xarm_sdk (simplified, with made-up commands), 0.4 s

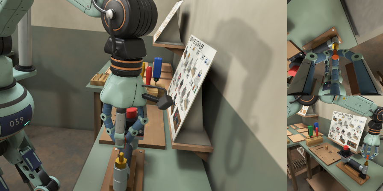R 590 -199 203, -2 1 -100, -69 -73 1, 13, tips 0 -14 146, 12 7 146, -13 7 146. Base. Camera 747 -571 466, -28 89 -37, 94 33 8
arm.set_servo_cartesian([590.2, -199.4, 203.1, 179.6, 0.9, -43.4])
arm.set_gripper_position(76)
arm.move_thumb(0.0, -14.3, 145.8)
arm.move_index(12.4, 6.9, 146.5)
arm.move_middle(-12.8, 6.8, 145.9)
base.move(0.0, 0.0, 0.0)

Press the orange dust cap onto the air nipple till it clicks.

arm.set_servo_cartesian([592.0, -202.1, 194.4, 179.6, 0.4, -43.3])
arm.set_gripper_position(0)
arm.move_thumb(0.0, -0.5, 138.9)
arm.move_index(-6.0, -3.4, 134.7)
arm.move_middle(5.2, -2.4, 134.5)
base.move(-0.2, 0.1, 0.0)
